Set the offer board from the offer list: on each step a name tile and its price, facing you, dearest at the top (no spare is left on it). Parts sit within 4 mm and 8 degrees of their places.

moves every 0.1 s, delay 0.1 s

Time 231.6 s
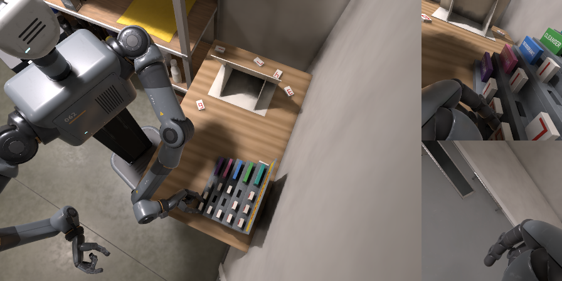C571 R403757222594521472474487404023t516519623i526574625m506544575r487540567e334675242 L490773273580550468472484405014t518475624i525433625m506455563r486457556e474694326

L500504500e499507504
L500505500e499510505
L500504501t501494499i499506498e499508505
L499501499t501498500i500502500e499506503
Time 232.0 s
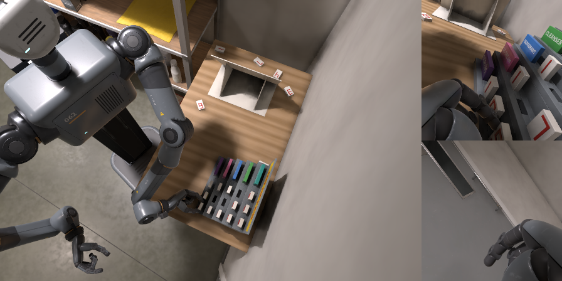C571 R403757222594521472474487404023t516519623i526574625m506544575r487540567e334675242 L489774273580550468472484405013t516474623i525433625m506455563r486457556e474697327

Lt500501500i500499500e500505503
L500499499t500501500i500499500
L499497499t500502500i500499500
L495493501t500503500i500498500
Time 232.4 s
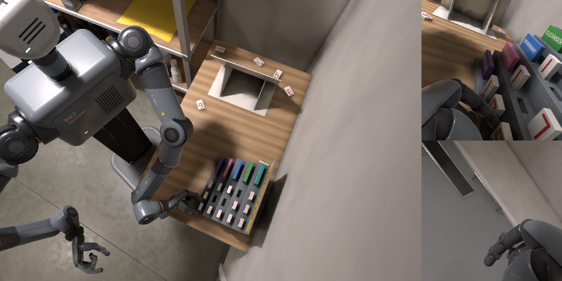C571 R403757222594521472474487404023t516519623i526574625m506544575r487540567e334675242 L489774273580550468472485405016t516475624i525431625m506455563r486457556e474699328

L492490503498499501500t500504500i500496500
L495488502493495501500t500503500m500500501r500500501
L500487499489490502500i500498500m500501505r500502504
L506484497484487502500m500502507r500502506
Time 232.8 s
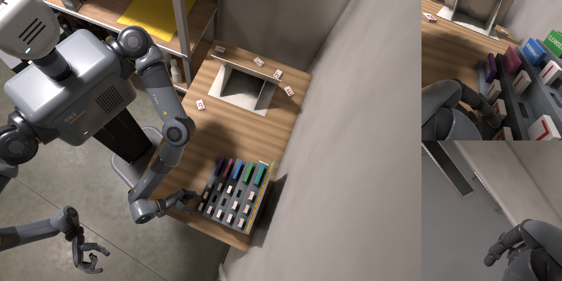C571 R403757222594521472474487404023t516519623i526574625m506544575r487540567e334675242 L487770273581549468474480405021t516479624i526428625m506455563r486457557e476697328

L511480497481485502500t500502500i500498500m500501507r500502507
L515475498479484502500t500503500i500497500m500500506r500501506e523479505
L517472499477483502500m500499504r500500504e525479507
L518471502476482501500m500499503e527488516
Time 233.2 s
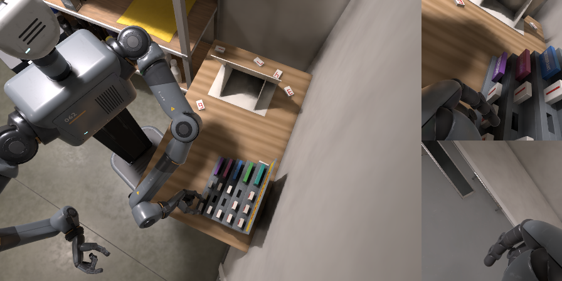C571 R403757222594521472474487404023t516519623i526574625m506544575r487540567e334675242 L491762272585544473495454411023t516481623i526426625m506457572r487460564e484692330

L519472504476482502500e528494522
L520473507477482503500m500500501r500500501
L520474509477481503500
L520474511477481503500
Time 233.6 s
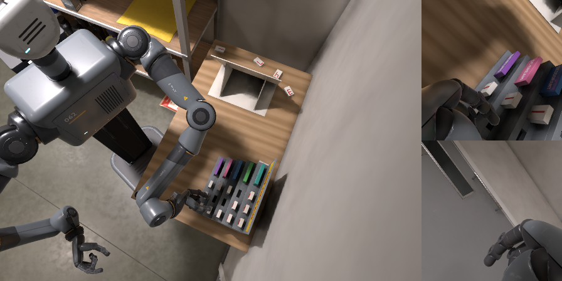C571 R403757222594521472474487404023t516519623i526574625m506544575r487540567e334675242 L499749274590539481518427435025t516482623i526425625m506456574r487460566e496688339

L521475514478481504500
L522476517479481505500
L522476519479480505500
L522478522480480506500
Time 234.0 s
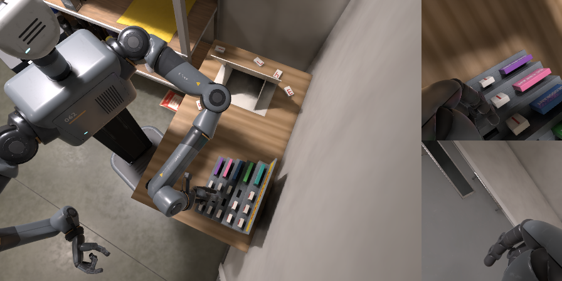C571 R403757222594521472474487404023t516519623i526574625m506544575r487540567e334675242 L508739281591540494537412470025t516482623i526425625m506456575r487460567e506685352

L522479525481480507500
L522480527482479508500
L522482529483478508500
L523483531484478508500
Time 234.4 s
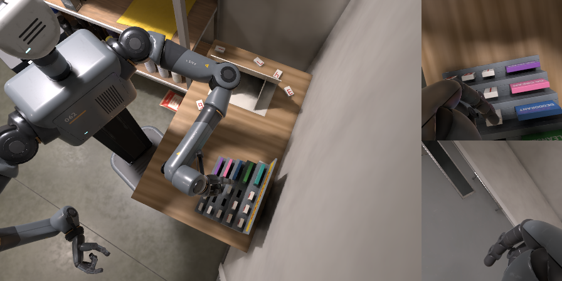C571 R403757222594521472474487404023t516519623i526574625m506544575r487540567e334675242 L517730291586550508549414509025t516482623i526425625m506456575r487460567e513684370

L524484533486478509500
L524485535487478509500
L524486536488478509500
L525488538490477510500e496485544
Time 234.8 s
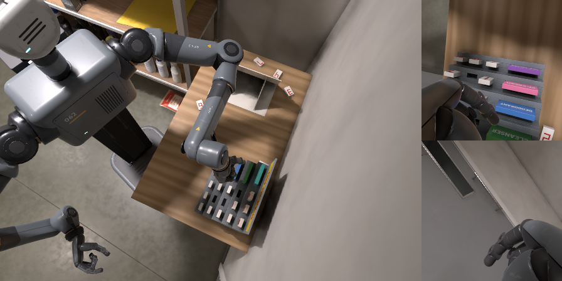C571 R403757222594521472474487404023t516519623i526574625m506544575r487540567e334675242 L527723306574564522551426545025t516482623i526425625m506456575r487460567e515682391

L525489539491477510500e494481541
L526489539492477509500
L526489541493477509500
L526490542494477509500
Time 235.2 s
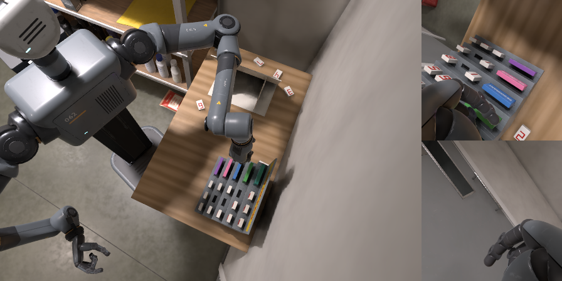C571 R403757222594521472474487404023t516519623i526574625m506544575r487540567e334675242 L537719323554577534540441570025t516482623i526425625m506456575r487460567e512675409

L527491542495477509500
L527492543496477508500
L528492544497477507500
L528492544498477507500
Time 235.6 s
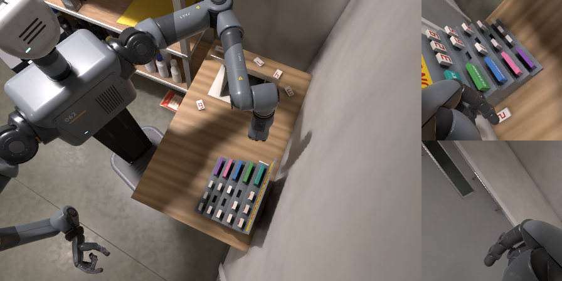C571 R403757222594521472474487404023t516519623i526574625m506544575r487540567e334675242 L548715341530586541520452585025t516482623i526425625m506456575r487460567e507665423

L529493545498477506500
L529494545499477505500
L529495546499478504500
L529496547499478503500
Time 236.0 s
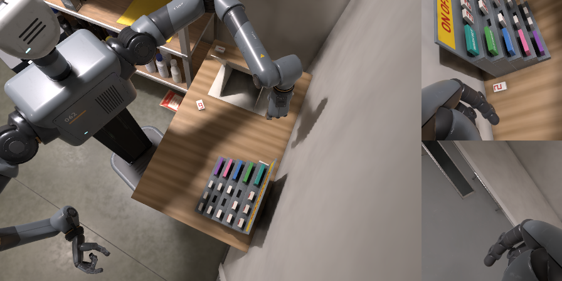C571 R403757222594521472474487404023t516519623i526574625m506544575r487540567e334675242 L559712361507589545493456589025t516482623i526425625m506456575r487460567e501656430

L529496548500478503500
L529497548501478502500
L529500549501477500500
L528503549500478498500
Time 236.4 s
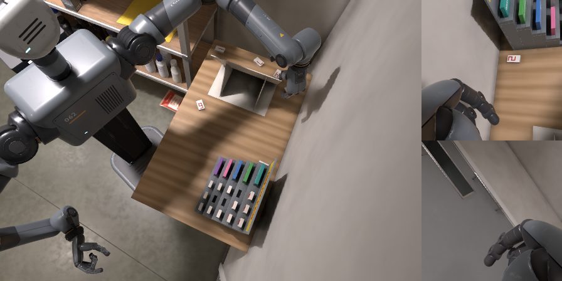C571 R403757222594521472474487404023t516519623i526574625m506544575r487540567e334675242 L571710381488590543467456583025t516482623i526425625m506456575r487460567e498651432

L527506549500479497500
L526509550499480496500
L525514549499480494500
L521520548498481492500
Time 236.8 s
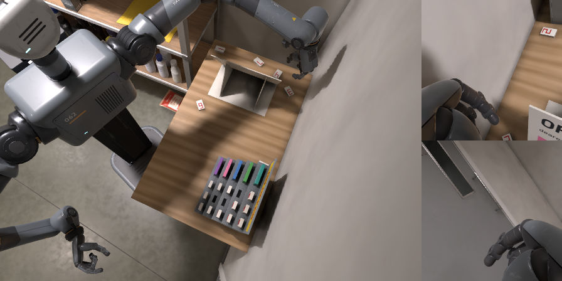C571 R403757222594521472474487404023t516519623i526574625m506544575r487540567e334675242 L582713402478591536440458569025t516482623i526425625m506456575r487460567e497650433

L517528545497482491500
L512536542496484489500
L508543537495486488500
L503549533494488488500
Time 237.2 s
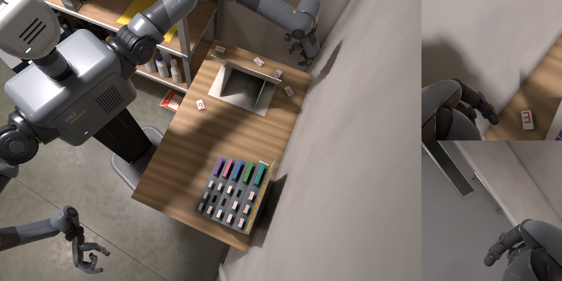C571 R403757222594521472474487404023t516519623i526574625m506544575r487540567e334675242 L590724421481595527420470551025t516482623i526425625m506456575r487460567e496649434

L499553527494490488500
L495554521494493488500
L493551515494495489500
L492546511495496491500
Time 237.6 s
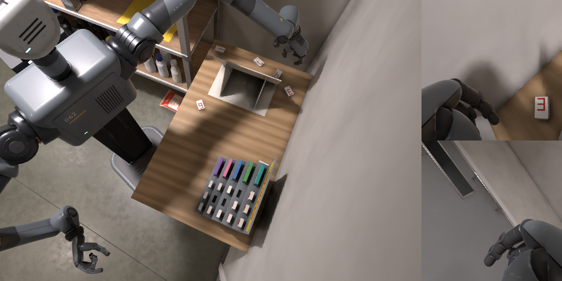C571 R403757222594521472474487404023t516519623i526574625m506544575r487540567e334675242 L591746433494599516409488540025t516482623i526425625m506456575r487460567e495653437

L492541507496497493500
L493535505497498494500e499518503
L494529503497499495500e500517502
L495523502
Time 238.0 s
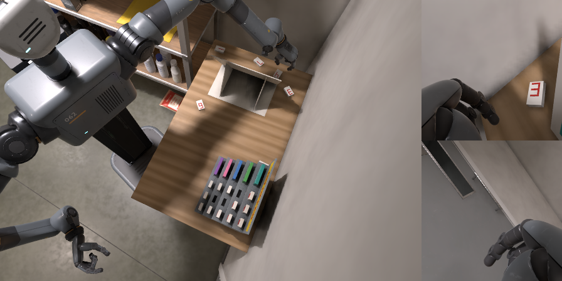C571 R403757222594521472474487404023t516519623i526574625m506544575r487540567e334675242 L589763437504599510406501535025t516482623i526425625m506456575r487460567e494661439

L496518502499500498500
L499509501
hold
hold
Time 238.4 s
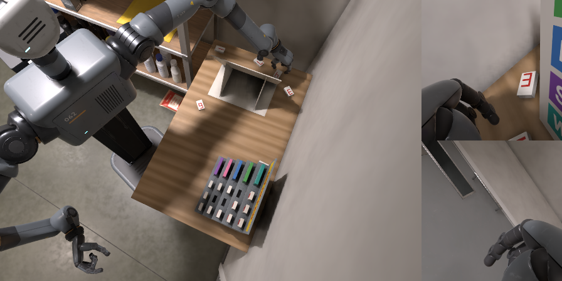C571 R403757222594521472474487404023t516519623i526574625m506544575r487540567e335675242 L588771438508599508406505535025t516482623i526425625m506456575r487460567e494667440

hold
L498511499
L497520499500501499500
L498522500
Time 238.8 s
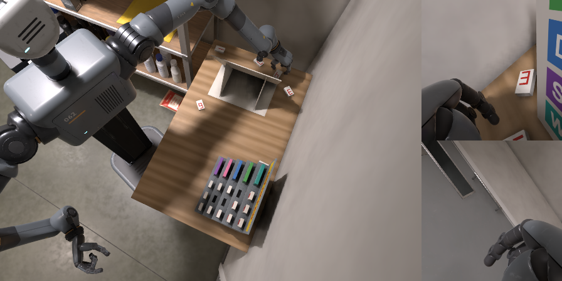C571 R403757222594521472474487404023t516519623i526574625m506544575r487540567e335675242 L587774437508599508407504535025t516482623i526425625m506456575r487460567e494668440

L500516502
L500510501
L500505500t501497500i500503500
L501502500t500492500i499509500
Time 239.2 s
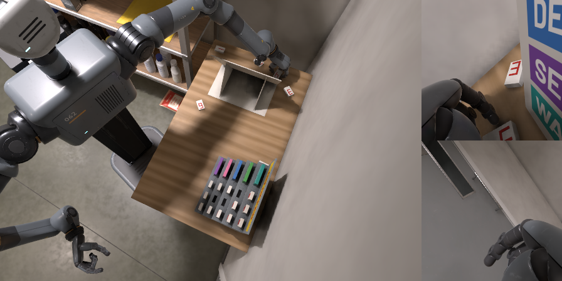C571 R403757222594521472474487404023t516519623i526574625m506544575r487540567e335675242 L587780438509599508407505536025t516482623i526425625m506456575r487460567e493676440

L500502500t501498500i500502500
Lt501492499i500507498m500500499r500500499
Lt502485497i499513496m500500497r500500497
L500499500t502480496i499518495
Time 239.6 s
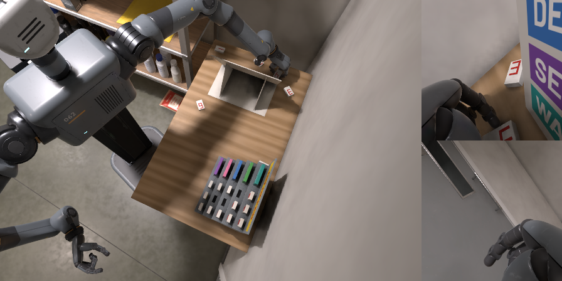C571 R403757222594521472474487404023t516519623i526574625m506544575r487540567e335675242 L587780438509599508407505536016t517477623i525432624m506456574r487460566e493677439

L500494499m500500497r500500497
L500488500t502484496i499515496m500500497r500500497
L500484500t503484496i499516495m500500497r500500497
L499488499m500500497r500500497
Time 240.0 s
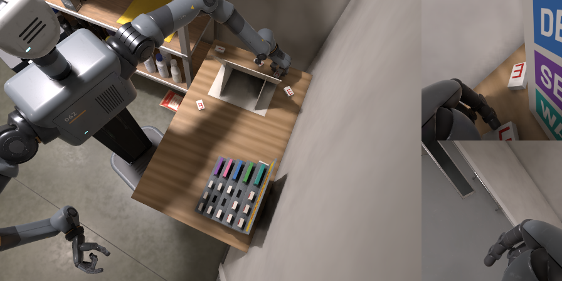C571 R403757222594521472474487404023t516519623i526574625m506544575r487540567e335675242 L587777438509599508407505536012t515473623i525434624m506456570r487460562e493674440

Lm500500497r500500497
L500500500
Lm500500497r500499497
L500498500
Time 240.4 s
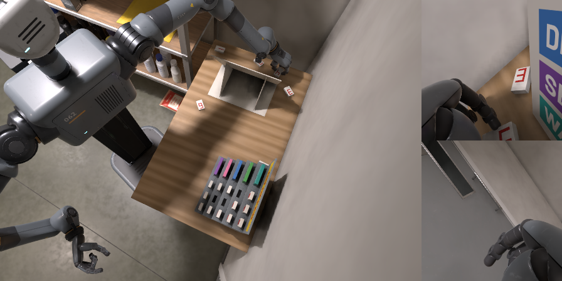C571 R403757222594521472474487404023t516519623i526574625m506544575r487540567e335675242 L587775438509599508407505536012t515473623i525434624m506456567r487460559e493671440

L502488498500499501500
L504476495500498502500t505484496m500499498r500499499
L507465490500497503500
L509459487500495504500e505464490
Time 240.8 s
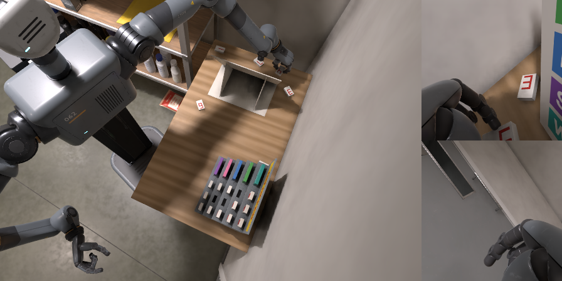C571 R403757222594521472474487404023t516519623i526574625m506544575r487540567e335675242 L588768436507599508406504534013t516474623i525434624m506456564r487458557e494666439

L511452482500494505500e502465491
L511448478500492505500
L509447473500491506500
L508448468500491507500
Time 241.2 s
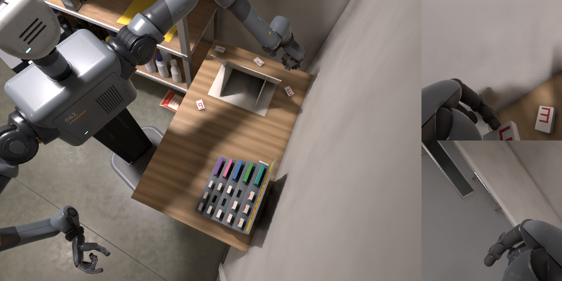C571 R403757222594521472474487404023t516519623i526574625m506544575r487540567e334675242 L592748428499600509403497524013t517474623i525434624m506455564r487458557e495651436

L505450462501490507500
L500455457502489507500
L495461453502489506500
L490467450502490506500
